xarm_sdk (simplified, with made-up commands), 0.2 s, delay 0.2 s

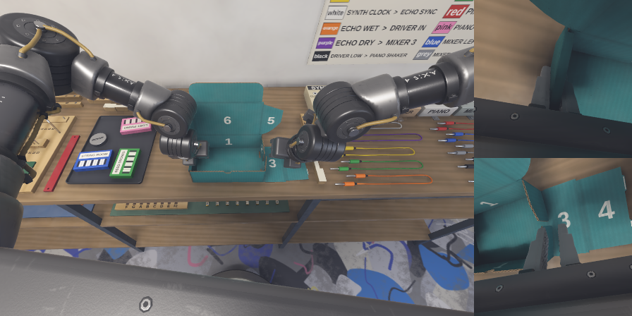R 504 -68 93, 46 26 -85, 13 -96 -23, 15. L 521 196 23, 46 6 -89, 13 -99 0, 9. Base. Head 7 55. Camera 122 8 600, 57 7 -82, 12 -99 0
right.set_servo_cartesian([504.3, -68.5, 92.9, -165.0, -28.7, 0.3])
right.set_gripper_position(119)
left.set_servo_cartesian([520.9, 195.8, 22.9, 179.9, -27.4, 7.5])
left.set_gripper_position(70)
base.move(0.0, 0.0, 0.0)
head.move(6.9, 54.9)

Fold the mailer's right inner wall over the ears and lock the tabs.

right.set_servo_cartesian([529.5, -150.9, 78.1, -142.5, -16.0, -0.7])
right.set_gripper_position(66)
left.set_servo_cartesian([521.5, 195.8, 21.5, 179.9, -28.1, 7.7])
left.set_gripper_position(0)
base.move(-0.1, 0.0, 0.0)
